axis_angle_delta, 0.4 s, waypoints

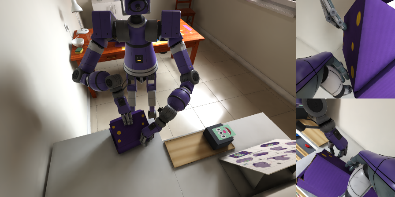R 414 -62 956, -3 -1 -100, 91 41 -3, 86, tips 15 -3 124, 21 100 126, 4 96 125, -13 94 121. L 527 50 860, 30 -12 -95, -39 89 -24, 14, tips 15 -32 124, 21 -61 125, 4 -61 125, -12 -62 122. Base. Camera 893 65 1644, -67 -1 -75, 0 100 -1

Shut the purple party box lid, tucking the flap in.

right position: 0.9 0.3 -1.1; rotation: 0.44 -0.87 0.22 6.5; gripper: 7.3; thumb: 0.0 0.8 0.1; index: 0.0 -0.5 0.1; middle: 0.0 -0.4 0.0; ring: 0.0 -0.1 0.0
left position: -0.2 0.0 0.0; rotation: 0.14 -0.63 -0.76 0.3; gripper: 1.5; thumb: 0.0 0.1 0.0; index: 0.0 -0.1 0.0; ring: 0.0 0.0 0.0
base: 0.0 0.0 0.0
